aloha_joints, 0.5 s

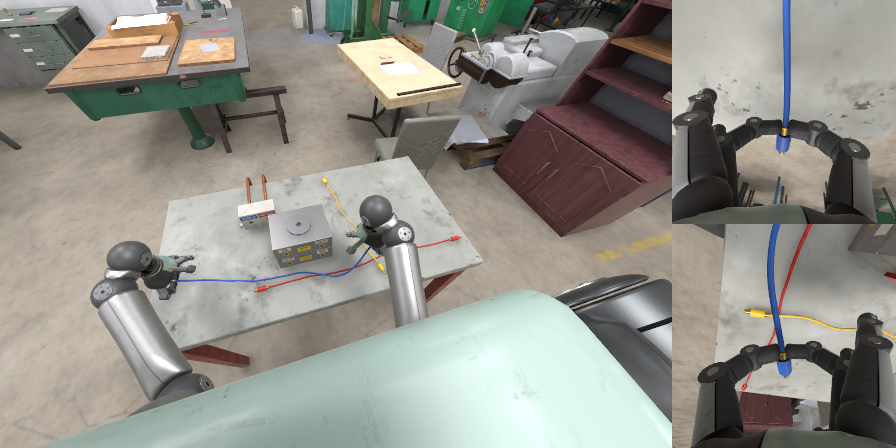R joints -2 -8 8 119 -39 -113 0, 442 -234 132, 12 -14 -98, 88 46 4, 3, tips 0 -13 127, 23 86 142, 0 8 128, -23 77 145. L joints 11 1 29 96 -49 -97 6, 520 397 83, 17 12 -98, -96 24 -14, 3, tips 0 12 127, 23 -80 144, 0 -8 129, -23 -80 145. Torso joints 921. Base. Camera 123 -18 777, 55 -16 -82, -28 -96 0
[0.198, 0.024, 0.503, 1.682, -0.852, -1.698, 0.101, 0.02, 0.000, 0.012, 0.127, 0.023, -0.080, 0.144, 0.000, -0.008, 0.129, -0.023, -0.080, 0.145, -0.028, -0.139, 0.133, 2.085, -0.688, -1.979, 0.000, 0.02, 0.000, -0.013, 0.127, 0.023, 0.086, 0.142, 0.000, 0.008, 0.128, -0.023, 0.077, 0.145, 0.921, 0.000, 0.000, 0.000]

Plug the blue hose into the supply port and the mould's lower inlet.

[0.349, -0.025, 0.633, 1.627, -0.945, -1.661, -0.118, 0.00, 0.000, -0.003, 0.118, 0.023, -0.080, 0.144, 0.000, 0.017, 0.110, -0.023, -0.080, 0.145, -0.174, -0.120, -0.039, 2.146, -0.789, -1.878, -0.081, 0.00, 0.000, 0.003, 0.117, 0.023, 0.086, 0.142, 0.000, -0.016, 0.111, -0.023, 0.077, 0.145, 0.922, 0.000, 0.000, 0.000]
